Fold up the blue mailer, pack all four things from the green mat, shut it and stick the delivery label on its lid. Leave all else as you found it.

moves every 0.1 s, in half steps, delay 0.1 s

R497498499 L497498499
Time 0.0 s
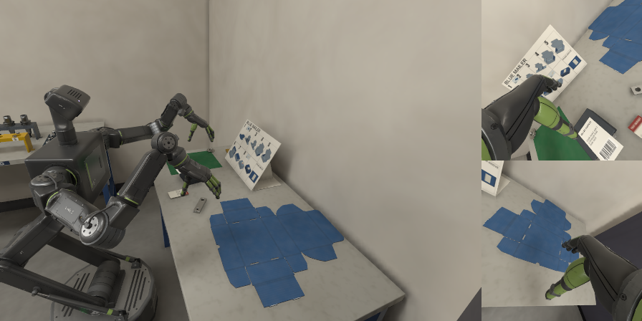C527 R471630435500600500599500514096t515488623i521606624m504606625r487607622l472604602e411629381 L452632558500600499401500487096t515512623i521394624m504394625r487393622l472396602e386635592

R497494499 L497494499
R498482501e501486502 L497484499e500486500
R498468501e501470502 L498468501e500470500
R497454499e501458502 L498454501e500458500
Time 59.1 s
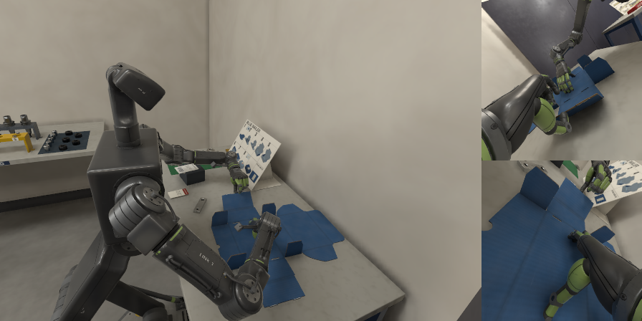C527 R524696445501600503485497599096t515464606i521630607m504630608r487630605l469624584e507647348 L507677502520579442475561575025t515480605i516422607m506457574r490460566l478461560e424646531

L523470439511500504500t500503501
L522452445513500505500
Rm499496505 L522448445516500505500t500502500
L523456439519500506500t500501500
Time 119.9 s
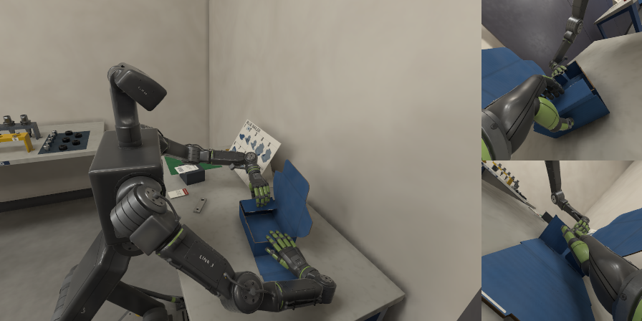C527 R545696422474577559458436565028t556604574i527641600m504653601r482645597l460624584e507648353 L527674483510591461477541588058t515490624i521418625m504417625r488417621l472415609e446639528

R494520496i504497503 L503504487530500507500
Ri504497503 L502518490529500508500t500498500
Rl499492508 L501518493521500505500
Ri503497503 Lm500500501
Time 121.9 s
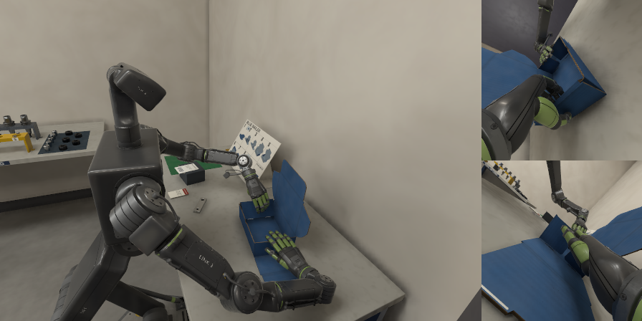C527 R545696422475577559457436564029t556604574i527642598m504653601r482645597l461623585e507648353 L529682484533594493476516596033t515476624i521428625m504428624r488432621l473430610e438640531

Ri503498502 L498504505503498487500t500497500i499506500m500503501r500503500l500503500
Rl498492508 L500504504505498487500t500496499m500503500e481498507
L500506504505498487500t500495499i499507499m500503500r500503500l500503500
L501504506503498487500t500494499i500507499m500504499r500503500l500503500
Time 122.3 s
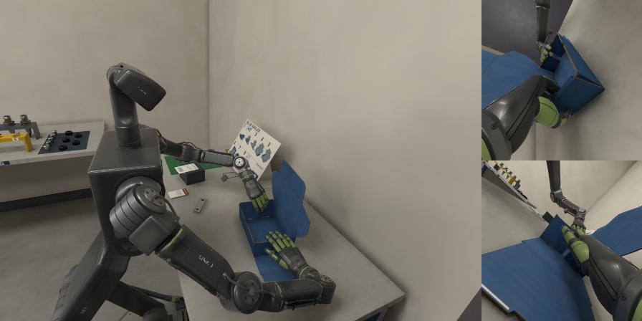C527 R545696422475577559457437564029t556604574i527643597m504653601r482645597l461623585e507648353 L529683485541591496476516596026t515473623i521432625m504431625r488435621l473433610e434640532

Ri503497504 L499506507503498487500t500494499i500507499r500503500
Rl497492507 L499504507503498487500t500494499i500507499m500504500l500502500
Ri503497504 L499504507502498486500t501493499i500507499m500504500r500502499l500503500
L498506510502498486500t501493499i500507499m500504500r500502499l500503500
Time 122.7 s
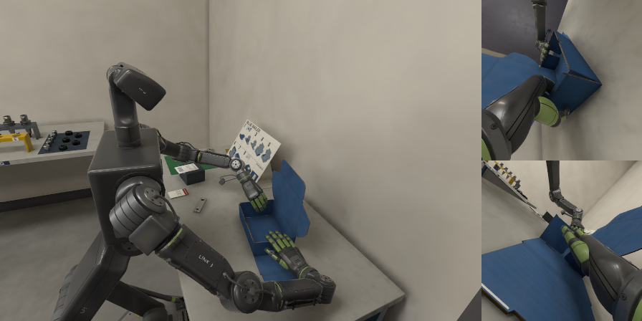C527 R545696422475577559457436564030t556604574i527644596m504653601r482645597l461622586e507648353 L529684487549587498476516596014t516466622i521438624m504435624r488437622l473436610e430642533

Ri503496504 L498506510502496486500t501493498i500507498m500504499r500502499l500502499
Ri503496504 Lt500493498i500507498m500505499l500503499
Ri503496505 L499502507t500493498i499508498l501504499
Ri502495505 L500500504499500498500t501492497l501502500
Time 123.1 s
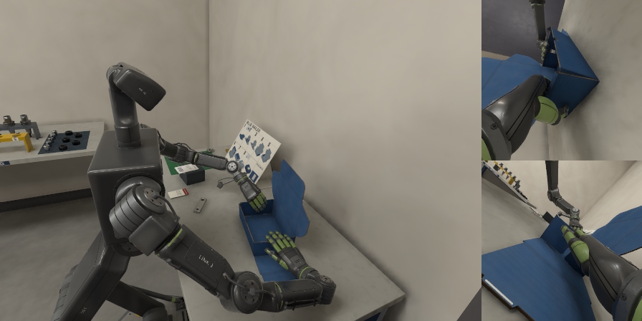C527 R545696422475577559457436564030t556604574i527644596m504653601r482645597l459622585e507648353 L529685488556583499475517595006t516461621i521442624m504439624r488437621l472435609e428643533

Rl499494507 Lt501490497i499509498m500504499l501503499
Ri502494506l500494507 Lt501489496i500510497m500505499r500502499
Ri502495505 Lt501488495i500511496m500506498
Ri501495505 Lt501486495i499512496m500507498l501502500
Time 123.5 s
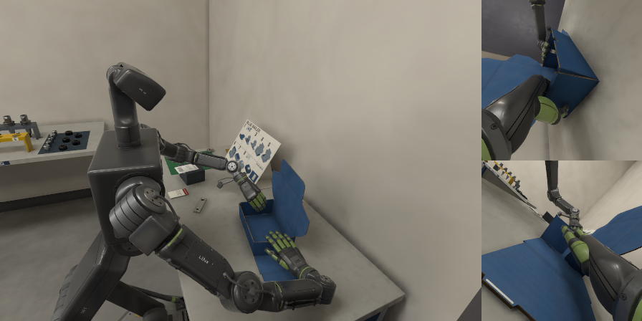C527 R545696422475577559457436564029t556604574i527642598m504653601r482645597l459623585e508648353 L529685488557582499476518595004t516461622i521442625m504440625r488437621l472435609e427643533

Rl500492508 L500502504t501485494i499513495
Ri501495506 L500508504t502484493m501507497
Rl500492508 L499516503501498497500t502482493i499514495m501508497l500503499
Ri501496505 L499522503t502481492i499515494
Ri502497503l500493507 L500528504
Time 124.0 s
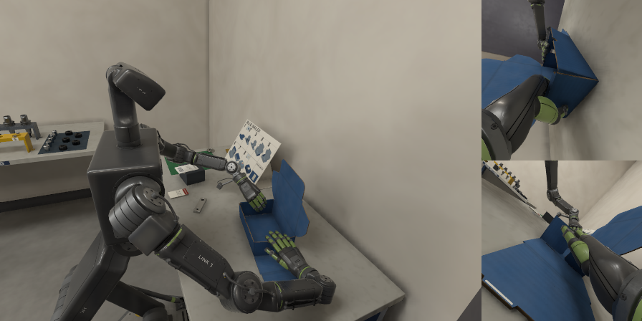C527 R545696422475577559458436564029t556604574i526642598m504653601r482645597l460622586e508648353 L529685488559581500476518595004t515460622i520443625m504440625r488437621l471435609e427643533

L500536504500500500500t504479491i500516494m500509497r500503499
Ri503498503l501494507 L500542504502498499500
Ri503497503l501494506 L502542504501498502500t504478490i499517493m500510496l502503500
Ri503497504
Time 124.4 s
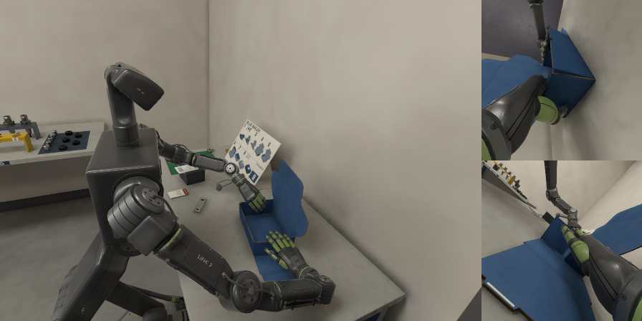C527 R544696422475577559458436565030t556604574i526643597m504653601r482645597l461621587e508648353 L529686488561579500476518595003t513459621i521442625m503440625r487437621l471434610e426644532

Ri503498503 Lt505477489i498518492
Ri503497504l500495505 L502536504t506476489i499519492
Ri503494507
Ri504493507
Ri504493507l499496504 L504536503t506483493i502515494m502509496r501502500
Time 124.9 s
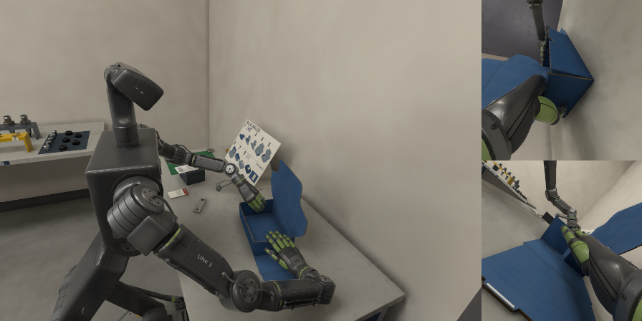C527 R544696422474577559458436565030t556604574i526644596m504653601r482645597l461621587e508648354 L529687488561579500476519595003t511459621i518442625m503440625r487437621l471434610e425644532

Ri504495505 Lt506487495i502513495m501508497
Ri504497503l499497504 L504538503t505489497i502512496m501507498
Rl499497504 Lt505491498i500511497
Ri504497503 L502534504504500507500t505491498i500510497m501506498
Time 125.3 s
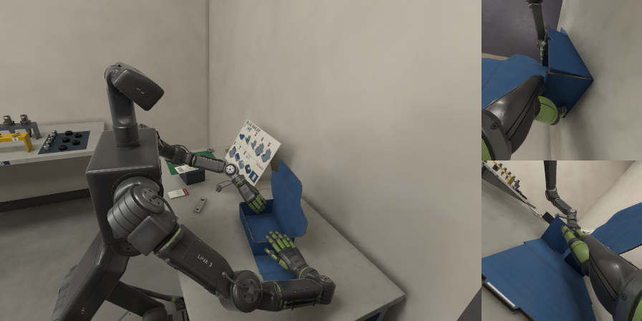C527 R544696422474577559458436565029t556604574i527643597m504653601r482645597l461624584e508648353 L530688488561579500476519595004t511460621i521443625m504440625r488437621l472435610e426645532

Rl499495506 L503534505508500507500t505492498i499509497
Rl499495505 L501534506512500507500i500508497m500505498
L500534509514498506500t505493498
L500534509
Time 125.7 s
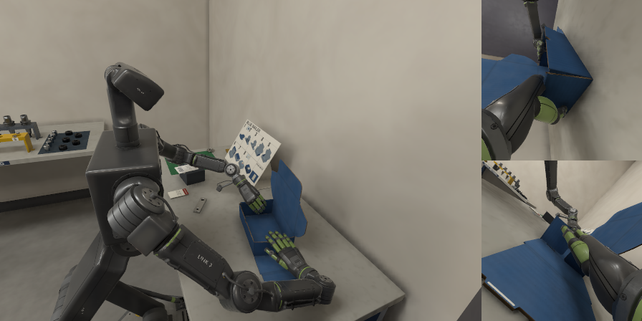C527 R545696422475577559458436565029t556604574i527642598m504653601r482645597l461624584e508648353 L530688488559581505476512596004t512461622i521442625m504441625r488438621l472437609e427644532

L500532509t504493498
Rl498494506 L500530509504500503500
Rl498495505
Rl497494506 Li499508497
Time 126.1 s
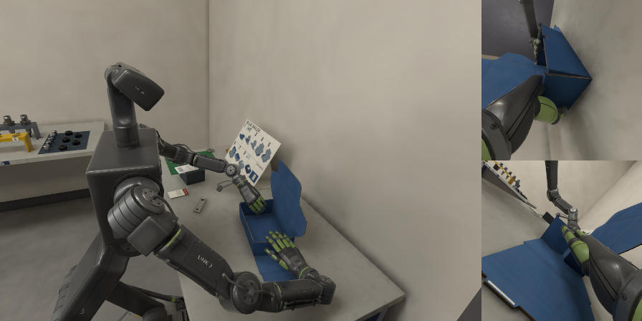C527 R545695422475577559457436564029t556604574i527642598m504653601r482645597l461624585e508648353 L530688488558581506475510596004t512461622i521442625m504441625r488438621l473437609e428644532

Rl497495504 L498530510t504494498
Rl497494505 L498532510504500503500t503495499i499507498m501504499
Rl498495504 L498532510508500503500t503496499
Ri502499502l498494505 L498534510511500504500i500506498
Rl498495504 L499534512511500504500t503497499m500504499
Ri502499502l498494504 L499536512511500504500
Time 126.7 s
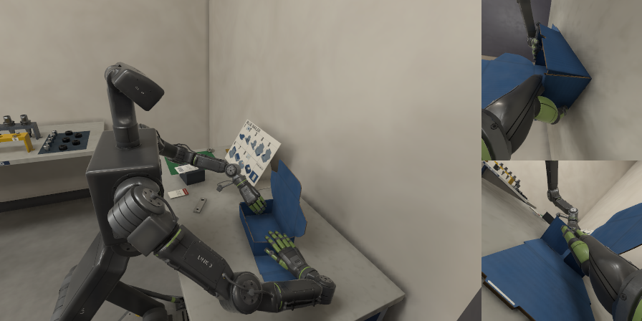C527 R545695422475577559457436564030t556604574i527644597m504653601r482645597l460623585e508648353 L530689488557581509475507597005t513461622i521441626m504440625r488438621l473437609e429643532

Rl498496503 L497536513511500504500
Ri503496504l498497501 L497536513
Rl499497501 L497534513507498501500
Ri504495505l499498501
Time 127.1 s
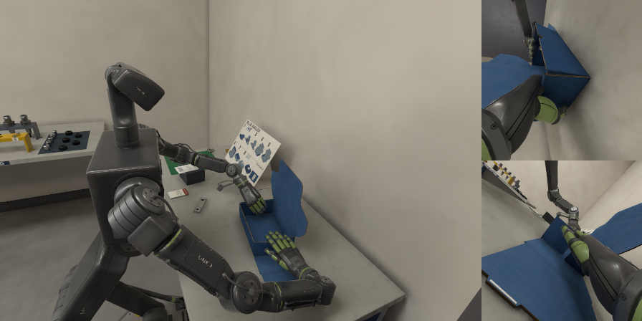C527 R544696421474577559458436565031t556604574i526646594m504653601r482645597l460622584e508648353 L530689488556582511476503597005t514461622i521441626m504440626r488438621l473438609e430643532

Ri504495505l500500499
Rl499497503 Lt501498500i500506499m500503499
Rl499496505 L497526513504500500500t501499500i500502500m500501500
L498518510502500499500t500501500i500499500m500499500r500499500l500499500
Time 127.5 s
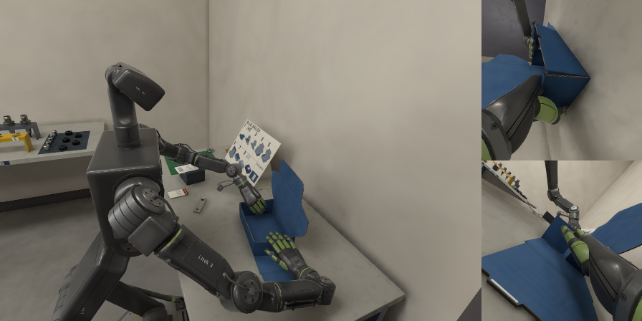C527 R544697421474577558459437565030t556604574i527644595m504653601r482645597l460623583e508648354 L530689488556582512475503597006t514461622i521441626m504440626r488438621l473438609e430643532

Ri503496505 L499510507499500498500t500503500i500498499m500497500r500497500l500497500
Ri503495505 L501500506t500505500i500496499m500496499r500495500l500495500
Ri502495506l500496506 L502492504498500496500t500510501i500490499m500490499r500491500l500491500
L500486500496500497500t501510501i500490499m500493499r500494500
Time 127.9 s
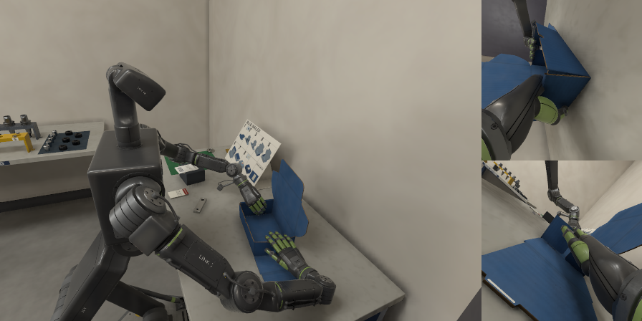C527 R545696422474577558458437565030t556604574i528644596m504653601r482645597l460623583e508648353 L530689489556582512475503597014t514465622i521436625m504436626r488434621l473434609e429642533

Ri502495506l499495506 L499474498490500507500t501509502i500493500m500496500
Ri501495506 L496462497484502521500i500499500
L496456497481504529500t500503501
Rl499494506 L496456497482502531500i500502500
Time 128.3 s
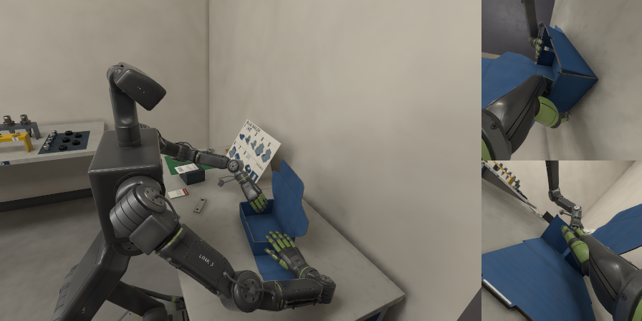C527 R545696422474577559458437565030t556604574i528644596m504653601r482645597l460623584e508648353 L529683489547588504475509596031t515475624i521429625m504430625r488430621l473428609e433640533

L497454499489500532500
Rl499494507 L497448499496500533500e546464504
Ri501495506 L496446497501498533500
L495448494503496532500
